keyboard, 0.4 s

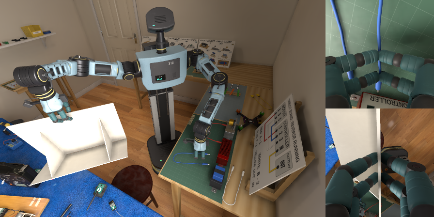R -456 410 493, -5 98 17, -28 -17 94, 0, tips 19 -6 130, 19 6 130, -19 6 130, -19 -6 130. L 151 786 537, 0 100 0, 14 0 99, 0, tips 19 5 110, 19 -7 110, -19 -7 110, -19 6 110. Base. Camera 800, -5 62 78, 100 8 0

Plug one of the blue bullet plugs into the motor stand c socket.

R> w1 L> d28 r38 w61 e6 l1 thumb 0 0 -1 index 0 2 -2 middle 0 1 -1 ring 0 -2 -2
